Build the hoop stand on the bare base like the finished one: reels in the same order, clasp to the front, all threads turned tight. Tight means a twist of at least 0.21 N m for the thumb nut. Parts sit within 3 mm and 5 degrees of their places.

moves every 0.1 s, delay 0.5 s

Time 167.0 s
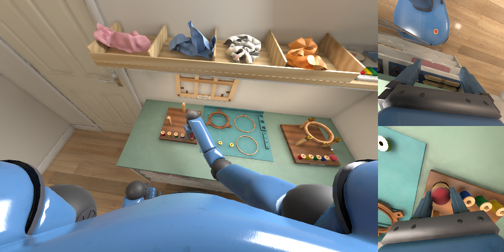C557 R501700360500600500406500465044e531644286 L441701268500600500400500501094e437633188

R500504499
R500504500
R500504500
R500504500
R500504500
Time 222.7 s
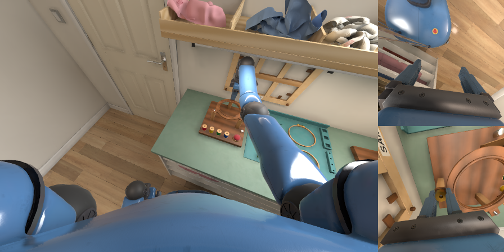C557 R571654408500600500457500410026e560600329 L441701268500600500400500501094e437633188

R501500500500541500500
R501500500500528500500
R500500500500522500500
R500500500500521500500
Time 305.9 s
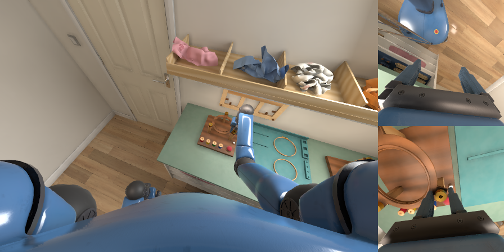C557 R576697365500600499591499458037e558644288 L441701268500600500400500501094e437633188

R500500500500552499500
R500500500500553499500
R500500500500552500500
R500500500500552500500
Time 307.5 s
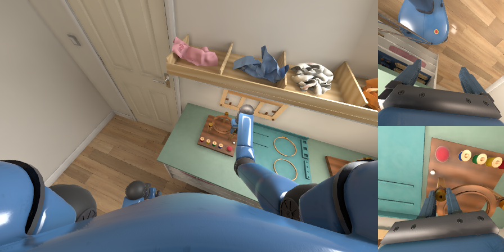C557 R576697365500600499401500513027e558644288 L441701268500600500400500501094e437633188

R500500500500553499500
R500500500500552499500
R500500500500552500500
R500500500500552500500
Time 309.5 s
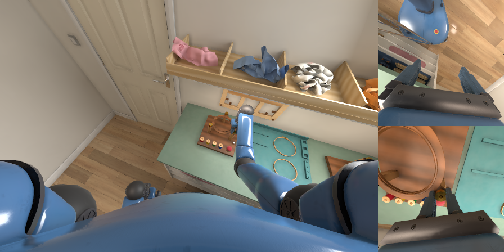C557 R576697365500600500600500496027e558644288 L441701268500600500400500501094e437633188

R500500500500447500500
R500500500500448501500
R500500500500448501500
R500500500500447500500
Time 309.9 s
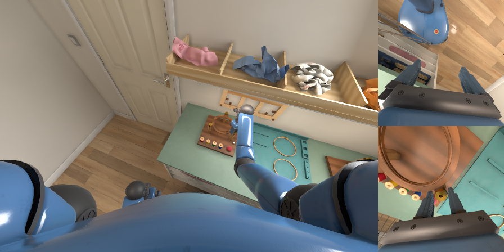C557 R576696365500600500591500540036e558644287 L441701268500600500400500501094e437633188

R500500500500447500500
R500500500500448500500
R500499500500448500500
R500499500500448500500
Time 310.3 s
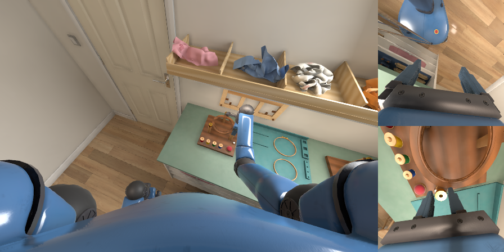C557 R576696365500600500536500593036e558644287 L441701268500600500400500501094e437633188

R500500500500448500500
R500500500500447500500
R500500500500447500500
R500500500500448500500
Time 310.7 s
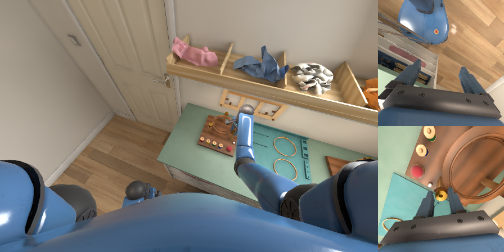C557 R576696365500600500458500591036e558644288 L441701268500600500400500501094e437633188

R500499500500448500500
R500499500500448500500
R500500500500448500500
R500500500500447500500
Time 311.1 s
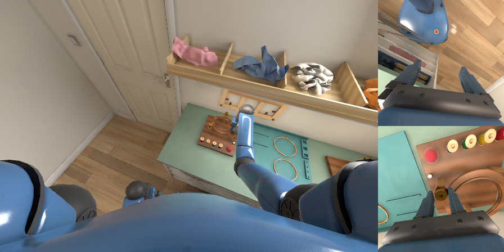C557 R576696365500600500406500533036e558644287 L441701268500600500400500501094e437633188

R500500500500447500500
R500500500500448500500
R500500500500448500500
R500499500500448500500
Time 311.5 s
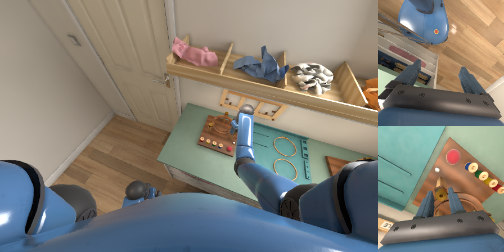C557 R576696365500600500410500456036e558644288 L441701268500600500400500501094e437633188

R500499500500447500500
R500500500500447500500
R500500500500448500500
R500500500500448500500
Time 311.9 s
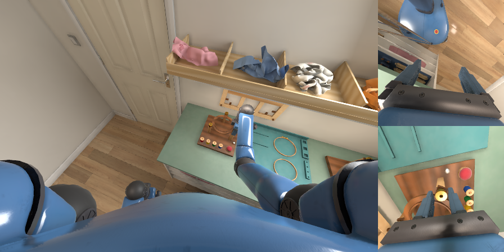C557 R576696365500600500469500405036e558644288 L441701268500600500400500501094e437633188

R500499499500451500500
R500500499500470500500
R500500500500490500500
hold
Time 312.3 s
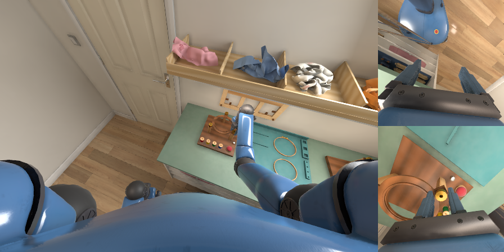C557 R576696365500600500547500412036e558644288 L441701268500600500400500501094e437633188

hold
R500500500500502500482
R500500500500506500500
R500500500500519500500
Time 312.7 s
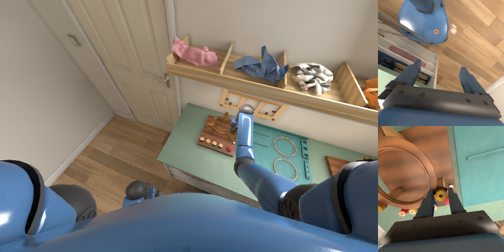C557 R576696365500600500591500459036e558644287 L441701268500600500400500501094e437633188

R500499500500533500500
R500499500500543500500
R500500500500549500500
R500500500500552500500
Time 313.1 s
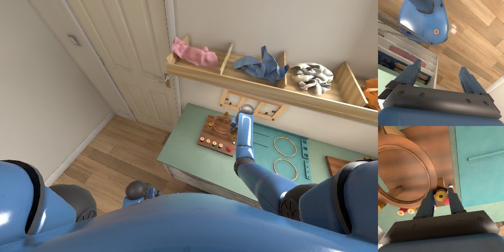C557 R576696365500600500591500459036e558644288 L441701268500600500400500501094e437633188

R500500500500553500500
R500500500500553500500
R500500500500552500500
R500500500500552500500
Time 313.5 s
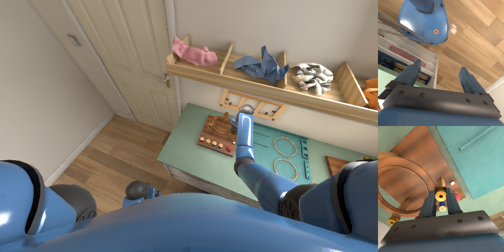C557 R576696365500600500564500423027e558644288 L441701268500600500400500501094e437633188

R500500500500553499500
R500500500500553499500
R500500500500552500500
R500500500500552500500
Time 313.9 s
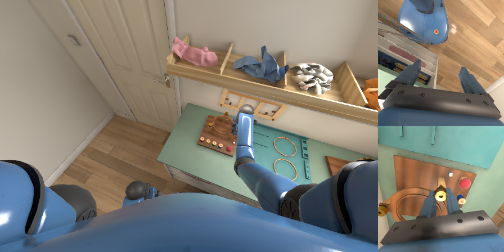C557 R576696365500600499490499400027e558644288 L441701268500600500400500501094e437633188

R500500500500552499500
R500500500500553499500
R500500500500553499500
R500500500500552499500
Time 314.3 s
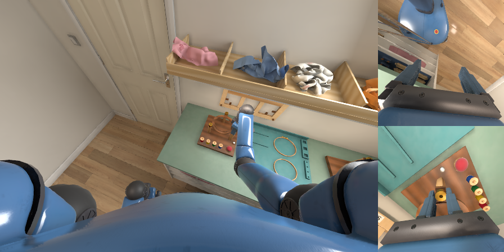C557 R576697365500600499422499438027e558644288 L441701268500600500400500501094e437633188

R501500500500552499500
R501500500500552500500
R501500500500553500500
R500500500500553499500
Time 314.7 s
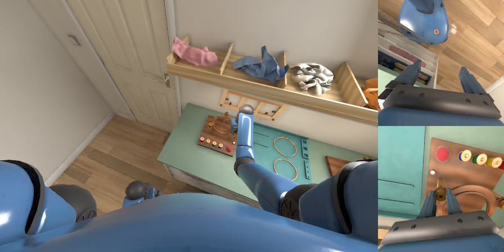C557 R576697365500600499401500513027e558644288 L441701268500600500400500501094e437633188

R500500500500553499500
R500500500500552500500
R500500500500552500500
R500500500500552500500
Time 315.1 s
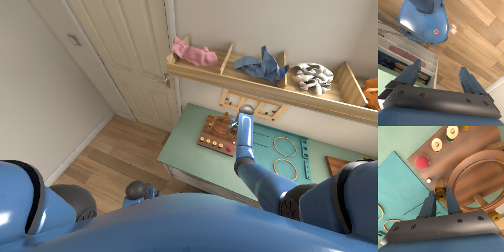C557 R576697365499600500439500579027e558644288 L441701268500600500400500501094e437633188

R500500500500553500500
R500500499500553500500
R500500499500553500500
R500500500500552500500
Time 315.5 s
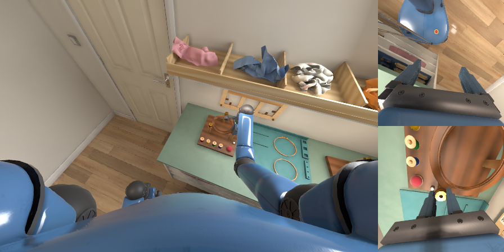C557 R576697365500600500515500599027e558644288 L441701268500600500400500501094e437633188

R500500500499548500500
R500500500500530500500
R500500500500511500500
hold
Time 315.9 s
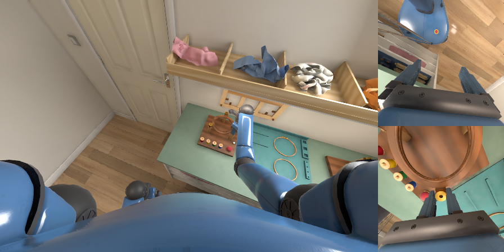C557 R576697365500600500581500558027e558644287 L441701268500600500400500501094e437633188

hold
R500500500500498500510
R500500500500494500509
R500500500500481500500
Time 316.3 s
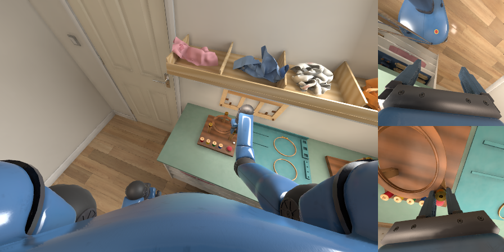C557 R576697365500600500600500497027e558644288 L441701268500600500400500501094e437633188

R500500500500467500500
R500499499500456500500
R500499499500450500500
R500500500500448501500
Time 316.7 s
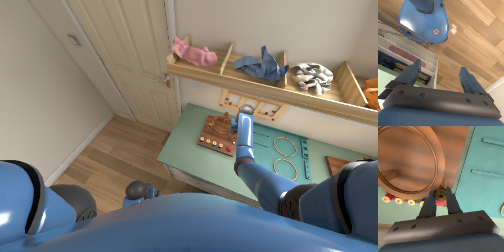C557 R576697365500600500600500496027e558644288 L441701268500600500400500501094e437633188

R500500500500448501500
R500500500500448500500
R500500500500448500500
R500499500500448500500
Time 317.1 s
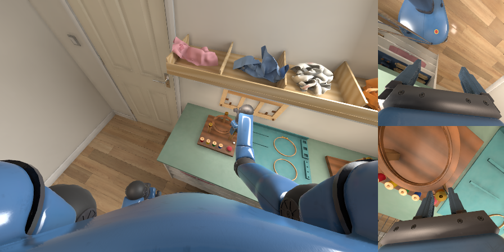C557 R576697365500600499591500540036e558644288 L441701268500600500400500501094e437633188

R500499500500447500500
R500500500500447500500
R500500500500448501500
R500500500500448501500
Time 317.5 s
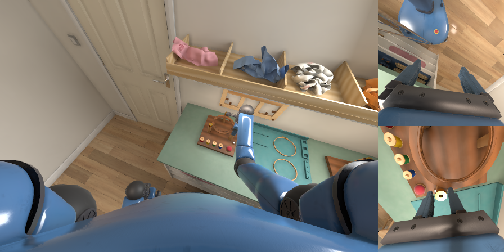C557 R576697365500600500536500593036e558644288 L441701268500600500400500501094e437633188

R500500500500448500500
R500500500500447500500
R500500500500447500500
R500499500500448500500
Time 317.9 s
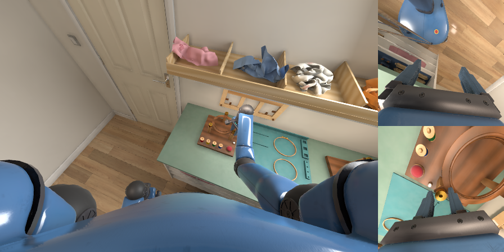C557 R576697365500600500458500591036e558644288 L441701268500600500400500501094e437633188

R500499500500448500500
R500500500500447500500
R500500500500447500500
R500500500500448500500
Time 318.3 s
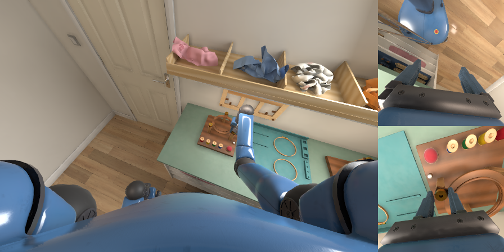C557 R576697365500600500406500533036e558644288 L441701268500600500400500501094e437633188

R500499500500448500500
R500499500500448500500
R500500500500448500500
R500500500500447500500
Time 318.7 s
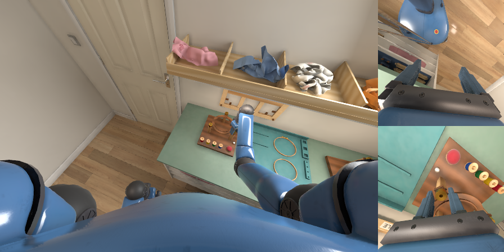C557 R576697365500600500410500455036e558644288 L441701268500600500400500501094e437633188

R500500500500448500500
R500500499500448501500
R500500499500448501500
R500500500500448500500
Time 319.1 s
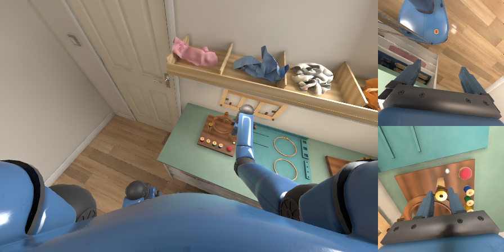C557 R576697365500600500469500405036e558644288 L441701268500600500400500501094e437633188

R500499500500451500500
R500499500500469500500
hold
hold
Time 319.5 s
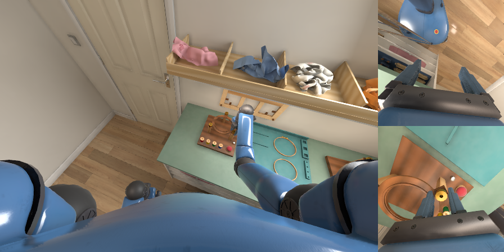C557 R576697365500600500547500412036e558644288 L441701268500600500400500501094e437633188

R500500500500500500500
hold
R500500500500500500481
R500500500500502500500
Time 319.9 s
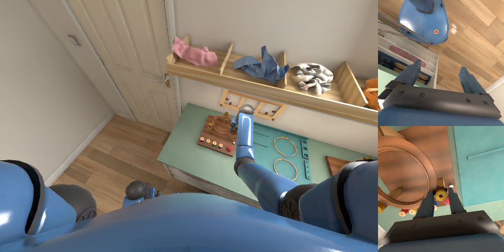C557 R576697365500600499591500459036e558644288 L441701268500600500400500501094e437633188

R500500500500506500500
R500499500500519500500
R500499500500533500500
R500500500500544500500
R500500500500550500500
R500500500500552499500
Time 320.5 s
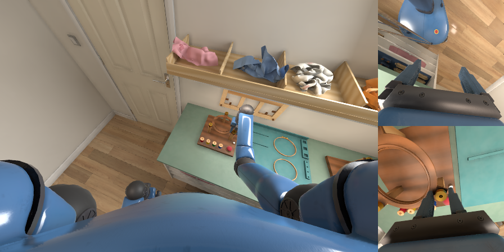C557 R576697365500600499591500459036e558644288 L441701268500600500400500501094e437633188

R500500500500552499500
R500500500500552500500
R500500500500552500500
R500500500500552499500
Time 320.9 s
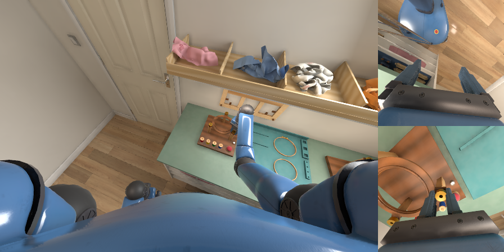C557 R576697365500600499564500423026e558644288 L441701268500600500400500501094e437633188

R500500500500553499500
R500500500500553500500
R500500500501552500500
R500500500500552499500
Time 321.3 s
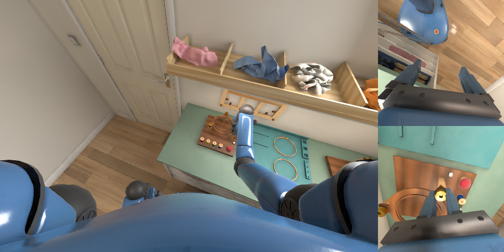C557 R576697365500600499490499401026e558644288 L441701268500600500400500501094e437633188

R500500500500552499500
R500500500500553500500
R500500500500552500500
R500500500500552500500
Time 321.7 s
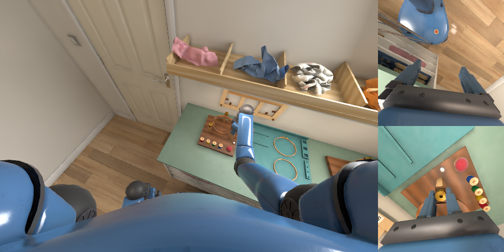C557 R576697365500600499422499438026e558644288 L441701268500600500400500501094e437633188

R500500500500553499500
R500500500500553499500
R500500500500552500500
R501500500500552500500
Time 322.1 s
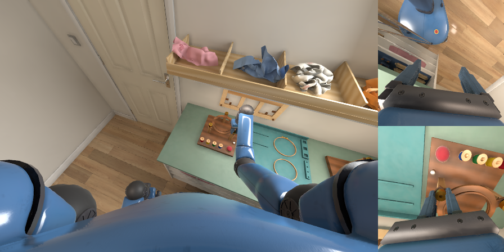C557 R576697365500600500401500513026e558644288 L441701268500600500400500501094e437633188

R501500500500552500500
R500500500500552500500
R500500500500553500500
R500500500500553500500
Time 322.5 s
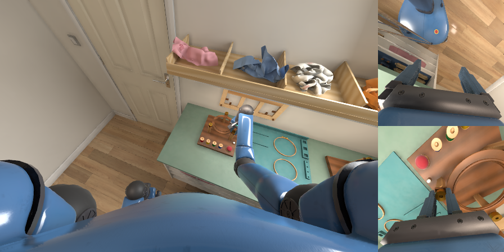C557 R576697365500600500440500580026e558644287 L441701268500600500400500501094e437633188

R500500500500552500500
R500500500500552500500
R500500500500552499500
R500500500500553499500
